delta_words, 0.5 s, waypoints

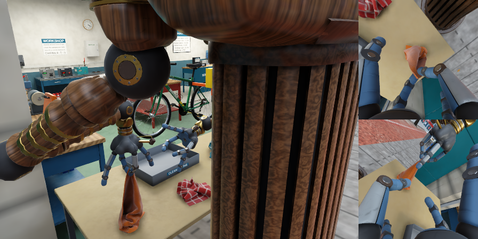R -61 512 1123, -71 31 -63, -66 0 75, 60, tips 0 -40 179, 146 0 158, 0 40 179, -143 0 160. L -229 518 930, 0 100 0, 66 0 -75, 0, tips 0 10 175, 116 0 177, 0 -10 173, -116 0 177. Base. Camera 789, -1 29 96, 100 3 0

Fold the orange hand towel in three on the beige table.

R right 0 close 1i500500500m500500500r497500497 L left 16 up 89 away 11 tipaway 0 close 1t500479485i500500500m500529478r500500500 B500500500
